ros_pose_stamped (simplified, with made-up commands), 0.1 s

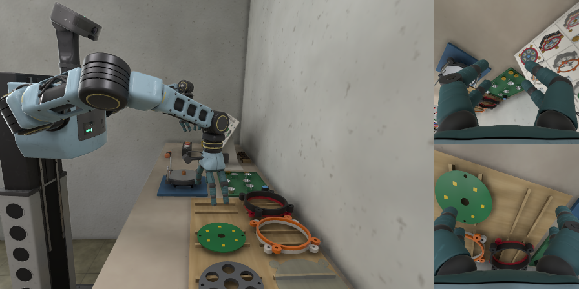R 542 -153 110, 0 1 -100, -36 93 1, 112, tips 19 -79 123, 19 78 124, -19 78 124, -19 -78 124. L 435 410 213, 20 -17 -97, 66 75 0, 53, tips 18 35 131, 19 -35 131, -19 -34 131, -19 34 131. Base. Camera 535 -846 422, 3 97 -23, 100 -2 5
right_pose: {position: {x: 0.5421, y: -0.1528, z: 0.1096}, orientation: {x: -0.185, y: 0.983, z: 0.005, w: 0.001}}
right_gripper: {position: 0.1117}
right_thumb: {thumb_x: 0.0186, thumb_y: -0.0786, thumb_z: 0.1235}
right_index: {index_x: 0.0186, index_y: 0.0781, index_z: 0.1239}
right_middle: {middle_x: -0.0186, middle_y: 0.0782, middle_z: 0.1236}
right_ring: {ring_x: -0.0186, ring_y: -0.0782, ring_z: 0.1236}
left_pose: {position: {x: 0.4350, y: 0.4095, z: 0.2130}, orientation: {x: 0.352, y: 0.927, z: -0.045, w: 0.122}}
left_gripper: {position: 0.0534}
left_thumb: {thumb_x: 0.0182, thumb_y: 0.0346, thumb_z: 0.1308}
left_index: {index_x: 0.0186, index_y: -0.0350, index_z: 0.1312}
left_middle: {middle_x: -0.0186, middle_y: -0.0338, middle_z: 0.1308}
left_ring: {ring_x: -0.0186, ring_y: 0.0340, ring_z: 0.1309}
base: {forward: 0.0000, left: 0.0000, turn_left: 0.000}

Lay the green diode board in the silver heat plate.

right_pose: {position: {x: 0.5581, y: -0.2012, z: 0.0891}, orientation: {x: -0.142, y: 0.990, z: 0.001, w: 0.003}}
right_thumb: {thumb_x: 0.0186, thumb_y: -0.0781, thumb_z: 0.1228}
right_index: {index_x: 0.0186, index_y: 0.0784, index_z: 0.1237}
right_middle: {middle_x: -0.0186, middle_y: 0.0786, middle_z: 0.1234}
right_ring: {ring_x: -0.0186, ring_y: -0.0786, ring_z: 0.1234}
left_pose: {position: {x: 0.4351, y: 0.4094, z: 0.2130}, orientation: {x: 0.352, y: 0.927, z: -0.045, w: 0.122}}
left_gripper: {position: 0.0530}
left_thumb: {thumb_x: 0.0182, thumb_y: 0.0344, thumb_z: 0.1308}
left_middle: {middle_x: -0.0186, middle_y: -0.0340, middle_z: 0.1308}
left_ring: {ring_x: -0.0186, ring_y: 0.0335, ring_z: 0.1310}
base: {forward: 0.0000, left: 0.0000, turn_left: 0.001}
